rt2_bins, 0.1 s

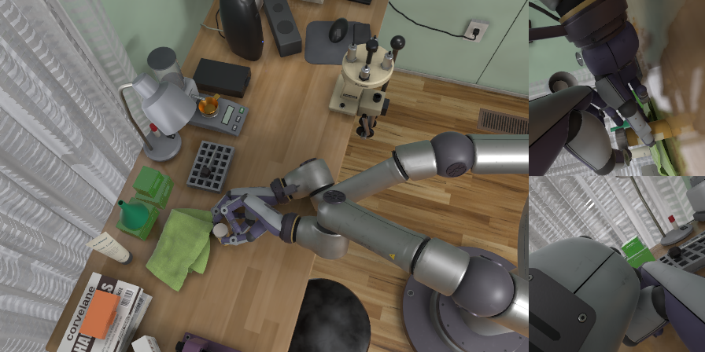R 849 53 40, 36 89 -27, 93 -37 4, 22, tips 17 30 137, 24 70 137, 5 69 137, -11 28 71. L 846 55 82, 82 46 -33, -53 83 -18, 17, tips 16 -24 136, 25 -78 138, 5 -36 98, -11 -30 88. Camera 632 315 1025, 14 -39 -91, -98 -18 -7

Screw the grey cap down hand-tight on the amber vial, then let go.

0 128 128 128 128 128 128 236 128 128 128 128 128 128 128 128 128 128 128 128 128 129 128 128 128 126 227 128 128 128 128 128 128 128 128 128 128 128 128
